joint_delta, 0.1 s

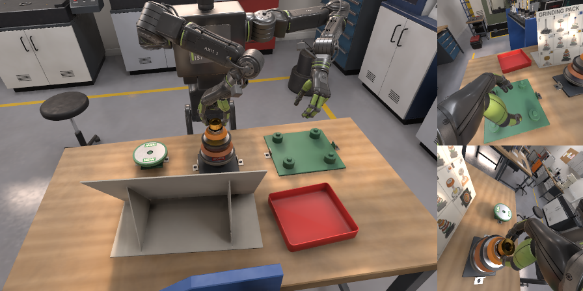R joints 117 -7 -121 69 125 -109 173, 445 -20 197, -1 0 -100, -35 -94 0, 38, tips 15 18 125, 24 71 126, 6 71 125, -10 40 66, -21 39 60. L joints 74 101 -79 135 80 -40 54, 370 296 160, 4 -47 -88, -100 -10 1, 62, tips 15 -8 125, 24 -85 125, 6 -85 125, -10 -40 66, -21 -39 60. Torso joints 465. Base. Camera 1166 -71 723, -75 6 -66, 12 99 -4

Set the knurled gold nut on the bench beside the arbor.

R503497495500499503489480t502522495i499491498m500492497r500501498l500500498 L500498500499500499501500t500501500i500501500m500500500r500500501l500500500 B500500500
